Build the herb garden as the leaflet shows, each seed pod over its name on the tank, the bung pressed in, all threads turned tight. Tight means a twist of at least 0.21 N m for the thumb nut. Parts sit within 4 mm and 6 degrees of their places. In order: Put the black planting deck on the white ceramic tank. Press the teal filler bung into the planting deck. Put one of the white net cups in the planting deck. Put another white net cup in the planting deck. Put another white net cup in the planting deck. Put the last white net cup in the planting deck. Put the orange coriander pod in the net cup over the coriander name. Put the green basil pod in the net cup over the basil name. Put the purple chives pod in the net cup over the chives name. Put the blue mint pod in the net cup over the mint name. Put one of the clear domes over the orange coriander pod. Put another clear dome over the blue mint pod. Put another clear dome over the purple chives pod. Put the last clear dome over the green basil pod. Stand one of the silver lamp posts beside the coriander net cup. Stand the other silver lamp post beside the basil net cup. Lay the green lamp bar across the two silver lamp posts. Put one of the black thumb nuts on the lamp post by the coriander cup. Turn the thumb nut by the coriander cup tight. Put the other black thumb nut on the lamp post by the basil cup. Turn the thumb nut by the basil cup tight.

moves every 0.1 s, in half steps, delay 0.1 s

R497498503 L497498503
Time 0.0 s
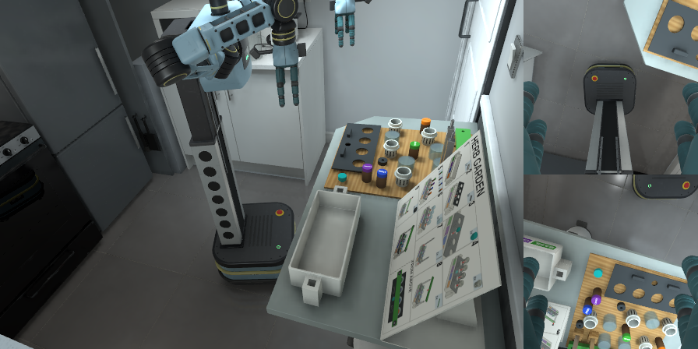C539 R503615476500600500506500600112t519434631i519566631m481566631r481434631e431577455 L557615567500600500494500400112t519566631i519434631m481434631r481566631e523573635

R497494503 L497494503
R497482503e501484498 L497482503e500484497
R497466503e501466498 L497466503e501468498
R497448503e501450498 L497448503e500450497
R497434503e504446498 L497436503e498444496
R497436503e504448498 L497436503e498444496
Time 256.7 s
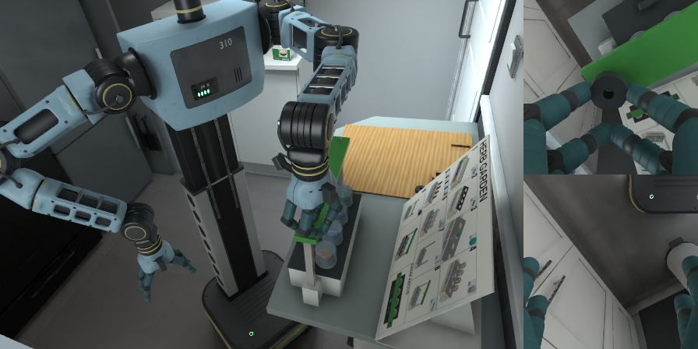C539 R410696387500600500580500559112t519434631i519566631m481566631r481434631e353590386 L507629361500600500578500563022t518517631i519479631m481495626r481505626e529577435

L502510504
hold
hold
hold
L496500502500530500500
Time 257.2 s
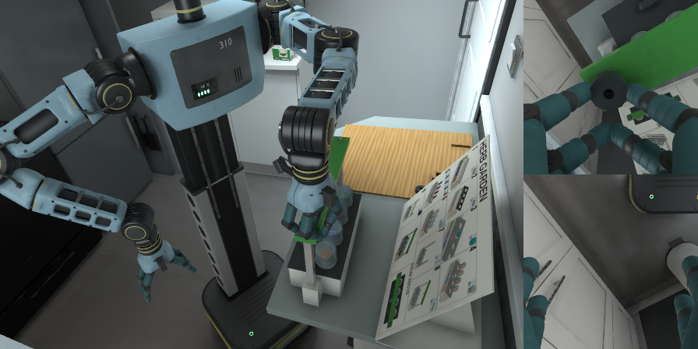C539 R410696387500600500580500559112t519434631i519566631m481566631r481434631e353590386 L507631361500600500578500563022t518517631i519479631m481495626r481505626e529578435

L491500498500562500500
L485500495500600500500
L481500497498624499500
L479500500498638499500
L478500505498642499500t501475489i499541475r500478485
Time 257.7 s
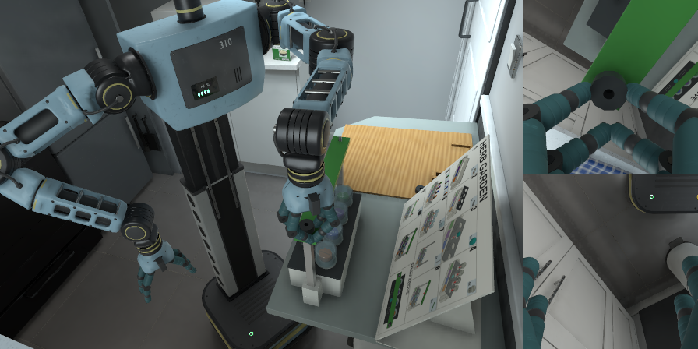C539 R410696387500600500580500559112t519434631i519566631m481566631r481434631e353590386 L505631360500600500600500510022t518517631i519479631m481495626r481505626e526577434

L479500509500644500500i499541475
L481500513500644500500i499541474
L483502517500644500500i499541474
L486502519500644500500i499541475m500522485
L490500523500644500500i499540475
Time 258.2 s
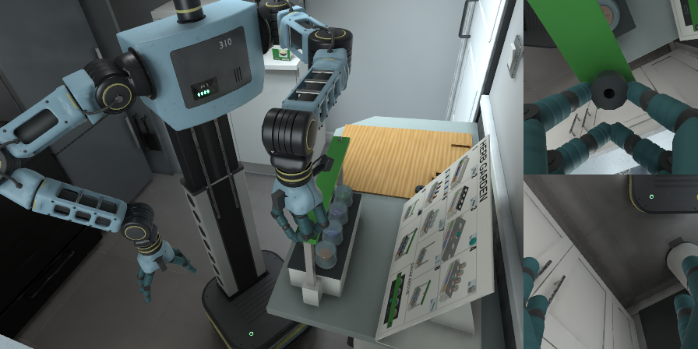C539 R410696387500600500580500559112t519434631i519566631m481566631r481434631e353590386 L501631361500600500566500425022t519518631i519480631m481495626r481505626e526577434

L493500526500644500500
L498500527500644500500
L503500527500644500500
L508500525500644500500
L512500523502644501500
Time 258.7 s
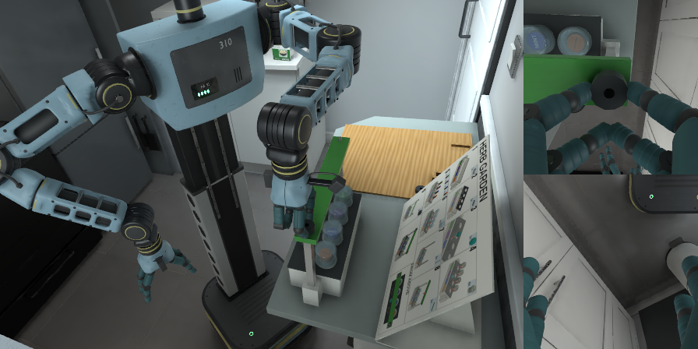C539 R410696387500600500580500559112t519434631i519566631m481566631r481434631e353590386 L499631366501600500457500410022t519518631i519480631m481495626r481505626e530577436

L517500520502644501500
L520500517502646501500
L521500513500646500500
L522502508500644500500
L521502503500644500500
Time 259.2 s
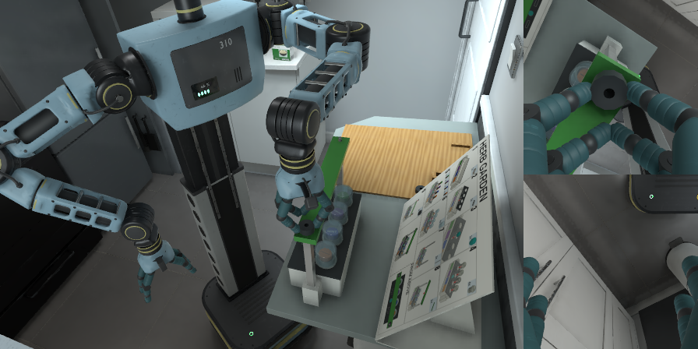C539 R410696387500600500580500559112t519434631i519566631m481566631r481434631e353590386 L503631369500600500400500494022t519518631i519480631m481495626r481505626e535577439

L523500498502644501500
L519500493502646501500
L518500489500646500500
L515502486500644500500
L512502484500640500500
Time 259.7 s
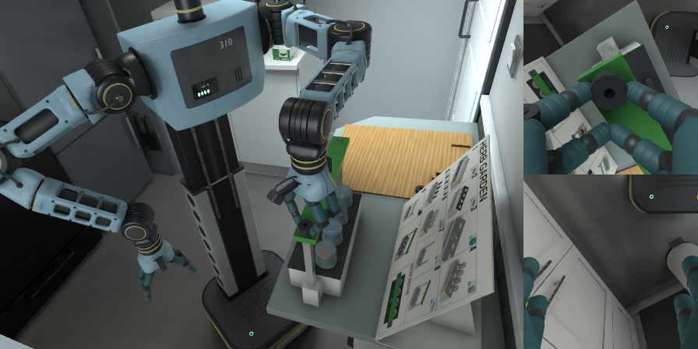C539 R410696387500600500580500559112t519434631i519566631m481566631r481434631e353590386 L507631367500600500446500584022t519518631i519480630m481495626r481505626e536576439

L507500485501622498500
L505500488500598500500
L501500493498560499500
L501500498498530499500
hold
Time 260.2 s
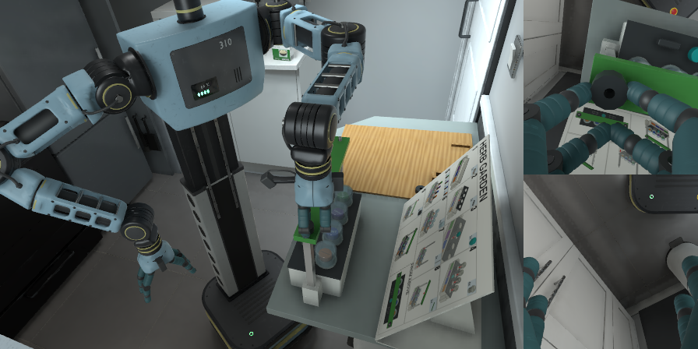C539 R410696387500600500580500559112t519434631i519566631m481566631r481434631e353590386 L508631364500600500517500599022t519518631i519480630m481495626r481505626e533576437

hold
Lt499475489i499540476m500522486r500479486
hold
L499500504500502500500t500487496i500522491m500512494r500489494
L500500503500504500500t501500500i500500499m500500499r500499500
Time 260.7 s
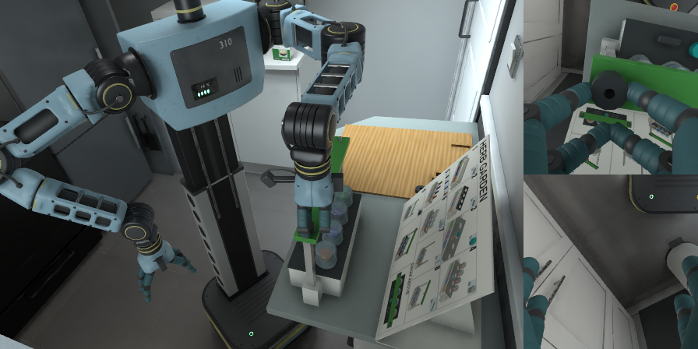C539 R410696387500600500580500559112t519434631i519566631m481566631r481434631e353590386 L509631364500600500519500598022t519518631i519480630m481495626r481505626e533576437

L500502503500506500500t501502500i500498500m500498500r500502500
Lt500504500i500496500m500496500r500504500
L500500506500486500500t500508500i500492501m500488502r500512502
L500498513500454500500t499508499i500491500m500485503r500515503
L498498517500416500500t499504499i500496500m500486503r500514503
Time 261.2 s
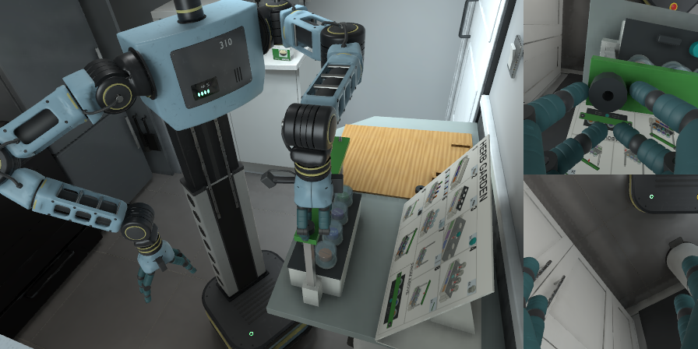C539 R410696387500600500580500559112t519434631i519566631m481566631r481434631e353590386 L508631364500600500517500599035t519524631i519473631m481487628r481513628e533576437

L496498523500384500500t499501500i500502500m500490502r500510502
L493498523500364500500r500506501
L488498524500356500500m500496501r500504501
L483498520498352499500
L481498516498350499500
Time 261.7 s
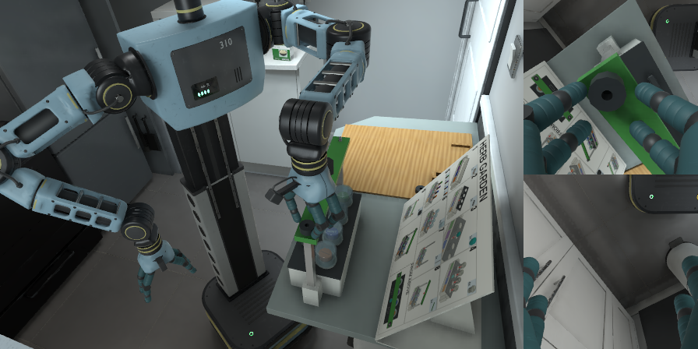C539 R410696387500600500580500559112t519434631i519566631m481566631r481434631e353590386 L507631368500600500435500576038t518527631i519473631m481475631r481525630e536576439

L480498511500350500500
L478498507499350502500
L477498502499352502500
L477498496500352500500
L480498493500352500500
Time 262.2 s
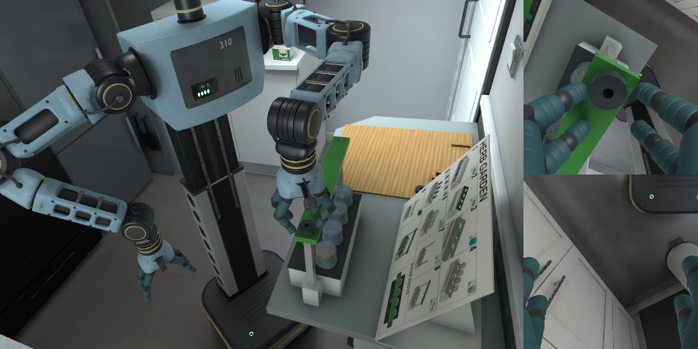C539 R410696387500600500580500559112t519434631i519566631m481566631r481434631e353590386 L502631369500600500403500477037t518527631i519474631m481474631r481526631e536576439

L484498488500350500500
L486498485498350499500
L492498482498350499500e469508487
L496498480498352499500
L500498482500352500500
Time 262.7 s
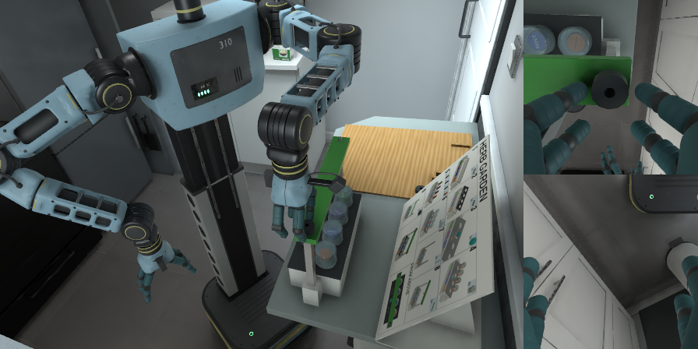C539 R410696387500600500580500559112t519434631i519566631m481566631r481434631e353590386 L499631366500600500466500406037t518527631i519474631m481474631r481526631e531576436

L507500482500352500500
L510500485498352499500
L515498486498350499500
L518498489498350499500
L521498494497350500500
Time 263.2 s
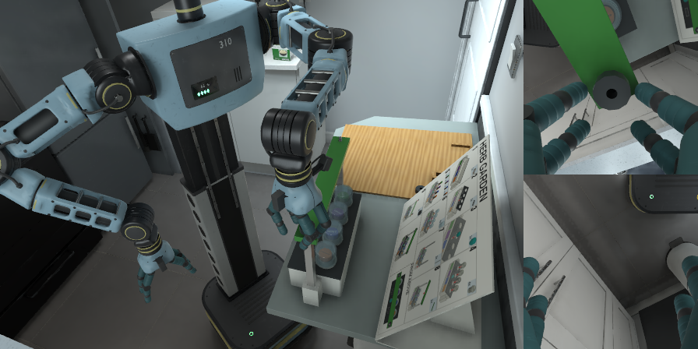C539 R410696387500600500580500559112t519434631i519566631m481566631r481434631e353590387 L501631361500600500576500434037t518527631i519474631m481474631r481526631e526577434

L523498498500352500500
L523498504500352500500
L525498508500352500500
L522498511498364499500
L518498513498384499500
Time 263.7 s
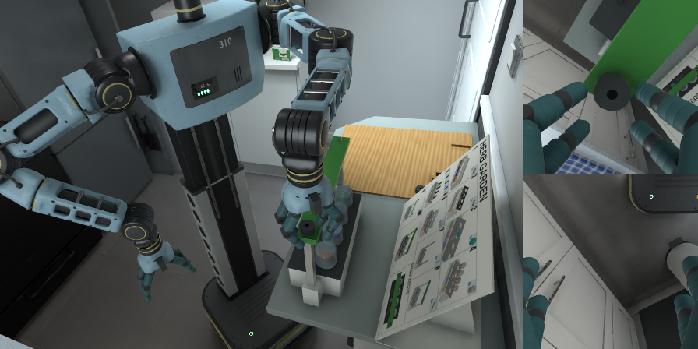C539 R410696387500600500580500559112t519434631i519566631m481566631r481434631e353590387 L506631360500600500593500537037t518527631i519474631m481474631r481526631e526577434

L511498512500416500500t500488500i500511500m500511500r500489500
L506498511500448500500t500491498i500513497m500513497r500487497
Lt500496500i500504500m500503500r500497500
L500500506499490502500i500499500m500504501r500496501
Lt500487496i500517494m500514495r500487495
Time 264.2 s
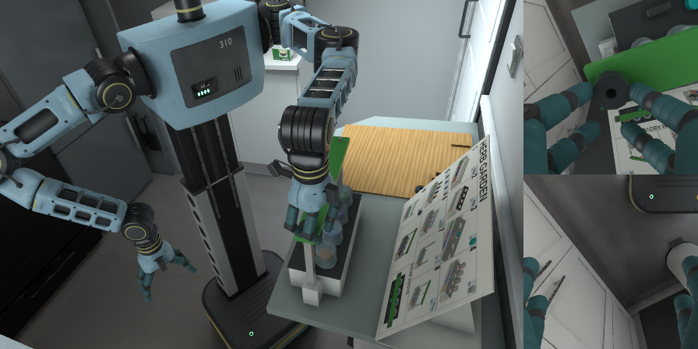C539 R410696387500600500580500559112t519434631i519566631m481566631r481434631e353590387 L507631361500600500565499576027t518522631i519479631m481482630r481518630e529577435

Lt500474488i500536481m500534481r500467482
L499498502500518500500t500465479i500549464m500543465r500457465
L494498498500548500500i500549463m500533472r500467472
L488498495500584500500t500466480i500550462r500467473
L483498496500616500500
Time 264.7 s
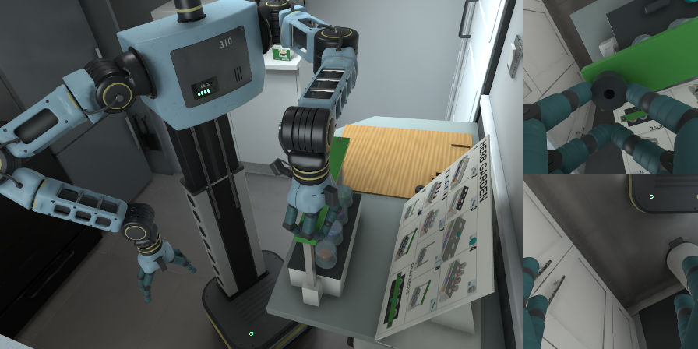C539 R410696387500600500580500559112t519434631i519566631m481566631r481434631e353590387 L507631361500600500575500566022t518518630i519480631m481496626r481505626e528577435

L480498499500636500500
L477498502500646500500
L476498506498648499500
L478498510498650499500
L480498514500650500500
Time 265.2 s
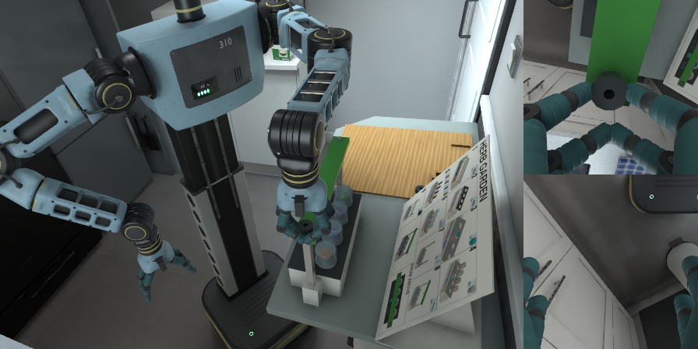C539 R410696387500600500580500559112t519434631i519566631m481566631r481434631e353590387 L502631360500600500596500473022t518518630i519480631m481495626r481505626e525577434

L483498520500650500500
L486498522500648500500
L491498526500648500500
L495498527500648500500
L502498528500650500500
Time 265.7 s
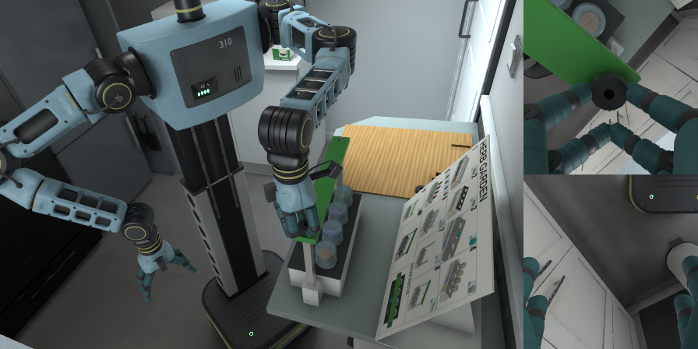C539 R410696387500600500580500559112t519434631i519566631m481566631r481434631e353590387 L499631364500600500520500402022t518518630i519480631m481495626r481505626e528577435

L506498526500650500500
L510498525500648500500
L514498523500648500500
L518498518500648500500
L522498514500650500500
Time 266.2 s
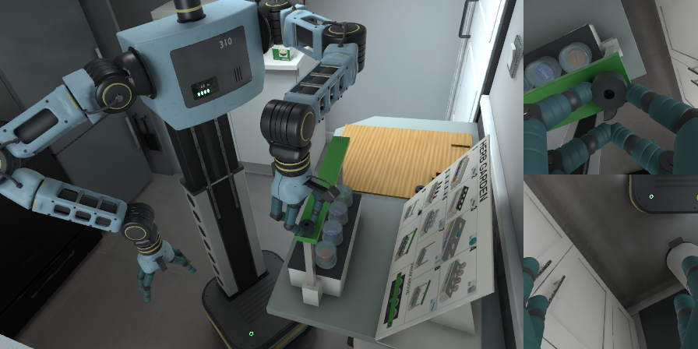C539 R410696387500600500580500559112t519434631i519566631m481566631r481434631e353590387 L501631368500600500422500437022t518518630i519480631m481495626r481505626e533576437

L523498510500650500500
L523498504502650501500
L523498501502648501500
L521498494502648501500
L519498490499650502500t500467482i500550461
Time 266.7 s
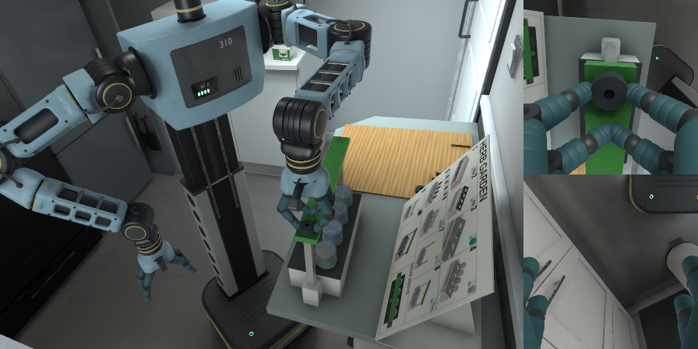C539 R410696387500600500580500559112t519434631i519566631m481566631r481434631e353590387 L506631369500600500409500541022t518518630i519480631m481495626r481505626e536576439

L515498486499650502500
L512498484500650500500
L509498484500638500500
L505498485500616500500
L501498490500582500500
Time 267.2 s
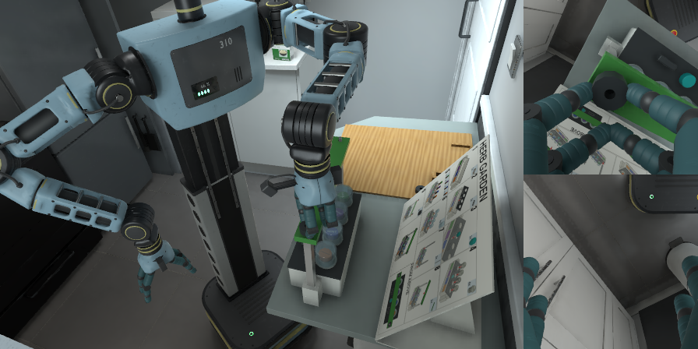C539 R410696387500600500580500559112t519434631i519566631m481566631r481434631e353590387 L508631365500600500482500598022t518518630i519480631m481495626r481505626e534576438

L500498497500546500500
hold
hold
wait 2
L500498503500504500500t500482492i500530485m500518488r500481488
L500498503500506500500t501500500i500499500m500499500r500499500
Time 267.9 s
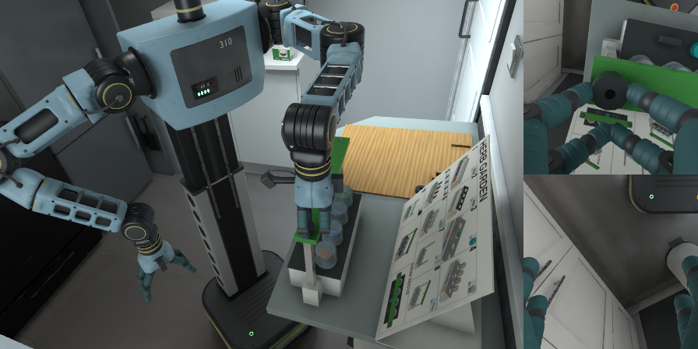C539 R410696387500600500580500559112t519434631i519566631m481566631r481434631e353590387 L508631364500600500519500598022t518518630i519480631m481495626r481505626e532576437

L500498503500506500500t500502500i500498500m500498500r500502500
L500498506500498500500t500504500i500496500m500497500r500504500
L501498508500470500500t500507500i500494500m500489502r500512502
L501498514500438500500t500508500i500493500m500486503r500515503
L499498520500400500500t500503501i500497500m500485504r500515504
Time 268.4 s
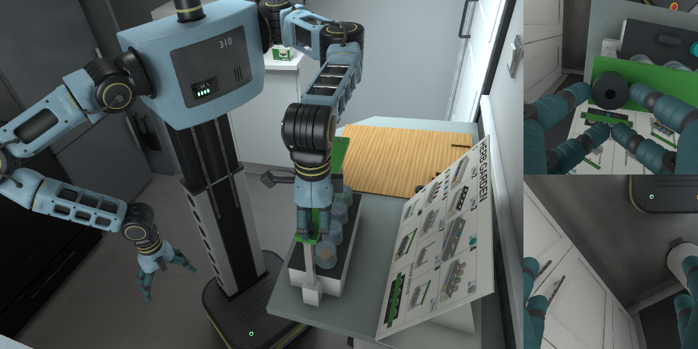C539 R410696387500600500580500559112t519434631i519566631m481566631r481434631e353590387 L508631364500600500520500598029t518522630i519477631m481492626r481508626e532576437

L496500526500376500500m500489503r500511503
L493500526500360500500i500501500
L488500524500356500500m500496501r500504501
L483498520500354500500
L480498517500354500500
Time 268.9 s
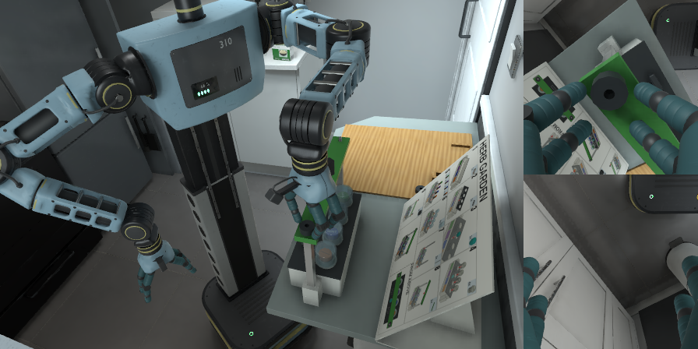C539 R410696387500600500580500559112t519434631i519566631m481566631r481434631e353590387 L507631368500600500436500577037t519526631i519473631m481475631r481525631e536576439

L480498511500352500500
L478498507498352499500e490508494
L477498502498352499500
L477498496498354499500
L481500492499354502500
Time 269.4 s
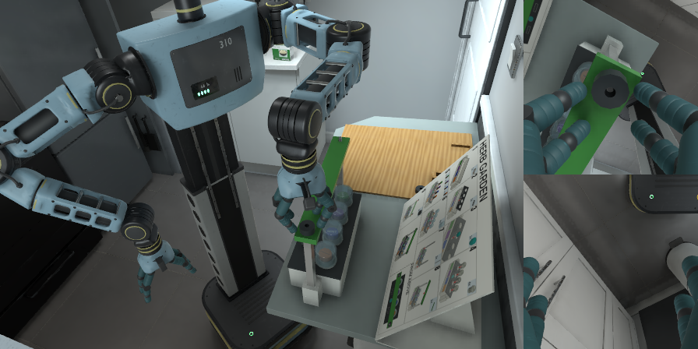C539 R410696387500600500580500559112t519434631i519566631m481566631r481434631e353590387 L503631369501600500402501480037t519526631i519473631m481474631r481526631e535577439

L484500488499354502500
L486500485500352500500
L492498482500352500500
L496498480498354499500
L501498480498354499500
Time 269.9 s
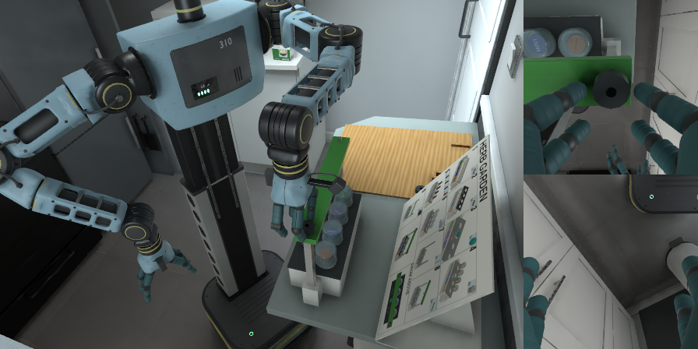C539 R410696387500600500580500559112t519434631i519566631m481566631r481434631e353590387 L499631366500600501472501404037t519526631i519473631m481474631r481526631e530577436

L507498482498354499500
L510498485498354499500
L516498487498354499500
L518498489500354500500
L521498494499352502500
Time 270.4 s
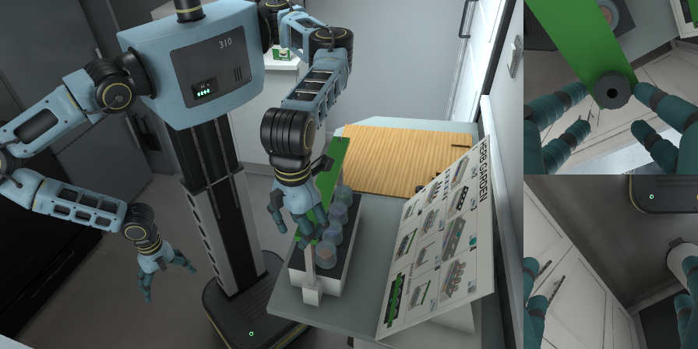C539 R410696387500600500580500559112t519434631i519566631m481566631r481434631e353590387 L501631361500600500571500429037t519526631i519473631m481474631r481526631e526577434

L523500498499356502500
L520500501498376499500
L517500504498400499500t500494500i500506500m500506500r500494500
L510498506500436500500t500496500i500504500m500503500r500497500
L506498505500464500500t500489497i500515496m500515496r500484496
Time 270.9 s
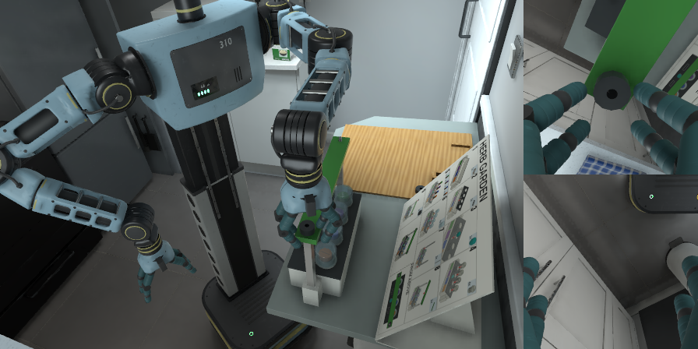C539 R410696387500600500580500559112t519434631i519566631m481566631r481434631e353590387 L504631360500600500599500512037t519526631i519473631m481474631r481526631e526577434

Lt500495500i500504500m500504500r500496500
Lt500500501i500499500m500504500r500496500
Lt500501501m500501502r500499502
L499498504500504500500t500489496i500517494m500514495r500485495
L496500505500530500500t500475488i500537481m500533481r500467481
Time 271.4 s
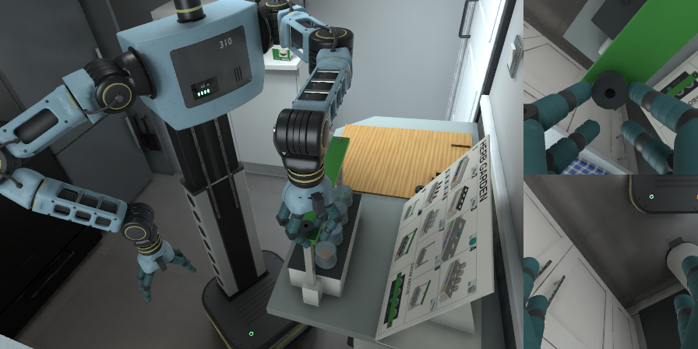C539 R410696387500600500580500559112t519434631i519566631m481566631r481434631e353590387 L505631360500600500594500534028t519521632i519477631m481483630r481517631e526577434

L492500503500562500500t500465478i500548465m500543465r500457464
L483498504500600500500t500466479m500533471r500467471
L479498506500626500500t500466480i500549464m500533472r500467472
L478498510500640500500i500549463
L480498514500644500500r500467471
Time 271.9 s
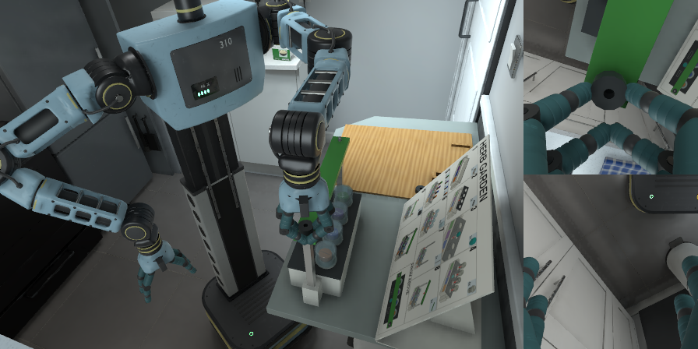C539 R410696387500600500580500559112t519434631i519566631m481566631r481434631e353590387 L503631360500600500599500486022t519517630i519480630m481495626r481504626e525577434

L483498520500646500500
L486498522500646500500
L492498525500646500500
L493498526500648500500
L501498527500648500500
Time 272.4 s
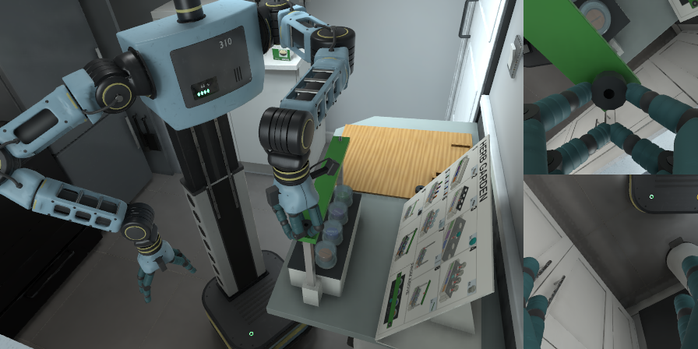C539 R410696387500600500580500559112t519434631i519566631m481566631r481434631e353590387 L499631363500600500535500406022t519517630i519480630m481495626r481504626e527577435

L503498527500648500500
L509498526500646500500
L512498523500646500500
L517498520502646501500
L521498515502646501500
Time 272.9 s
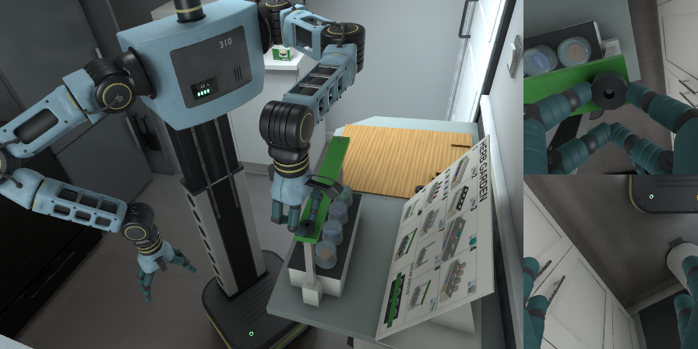C539 R410696387500600500580500559112t519434631i519566631m481566631r481434631e353590387 L500631368500600500434500425022t519517630i519480630m481495626r481504626e533576437

L522498511500646500500
L523498507500648500500
L523498501500648500500
L522498495500648500500
L521498491500646500500
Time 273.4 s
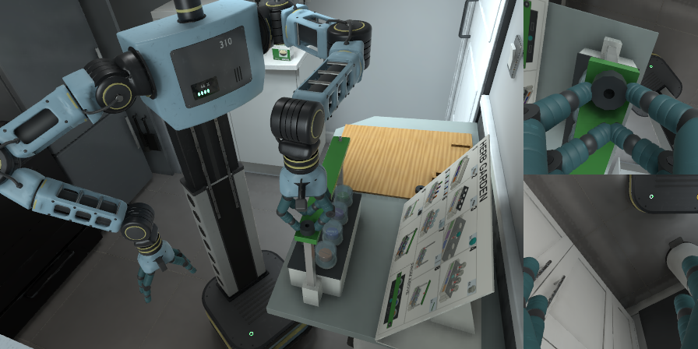C539 R410696387500600500580500559112t519434631i519566631m481566631r481434631e353590387 L505631369501600500403501523022t519517630i519480630m481495626r481504626e536576439

L518498489502646501500
L513498485502646501500
L509498484502644501500
L505498485500626500500
L502498489500600500500
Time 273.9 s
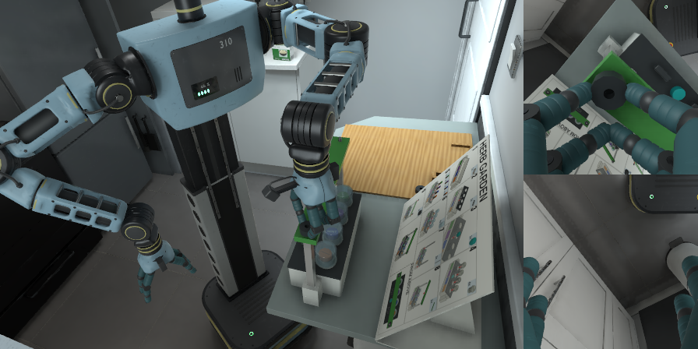C539 R410696387500600500580500559112t519434631i519566631m481566631r481434631e353590387 L508631366500600500463500593022t519517630i519480630m481495626r481504626e534576438

L501498496500562500500t500467481i500549462
L500498500
hold
hold
hold
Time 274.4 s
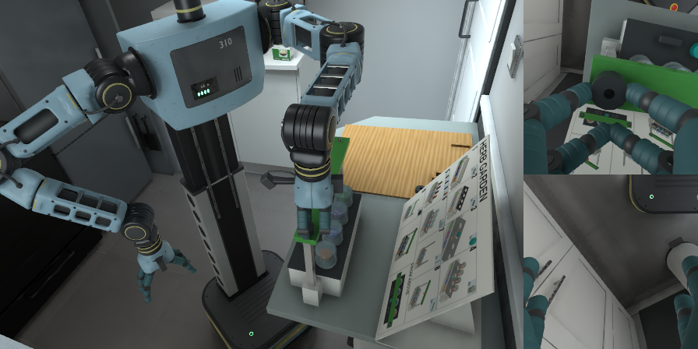C539 R410696387500600500580500559112t519434631i519566631m481566631r481434631e353590387 L508631364500600500519500598022t519517630i519480630m481495626r481504626e532576437

L500498503500504500500t500474487i500541474m500527480r500473480
L500498503500506500500t500491497i500516495m500510495r500490495
L500498503500506500500t500501500i500499500m500499500r500501500
L500498506500498500500t500503500i500497500m500497500r500503500
L502498510500472500500t500504500i500495500m500495500r500504500
L501500514500438500500t500507500i500492500m500487502r500514502
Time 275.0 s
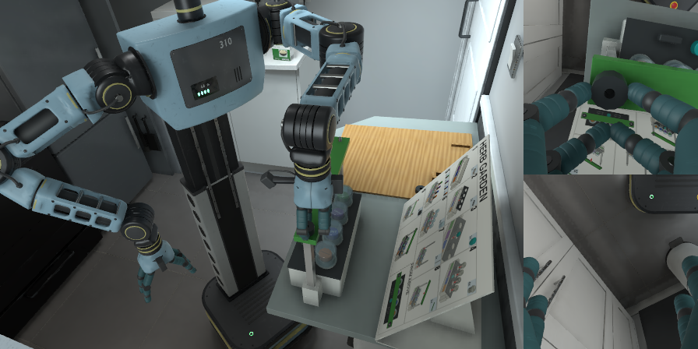C539 R410696387500600500580500559112t519434631i519566631m481566631r481434631e353590387 L508631363500600500521500598027t519520630i519477631m481493627r481507627e532576437

L499500520500400500500t500507500i500494500m500485503r500516503
L495500525500374500500t500503501i500499501m500486504r500514504
L492498525500360500500m500491503r500509503
L488498524499354502500m500494502r500505502
L485498521499352502500i500501500
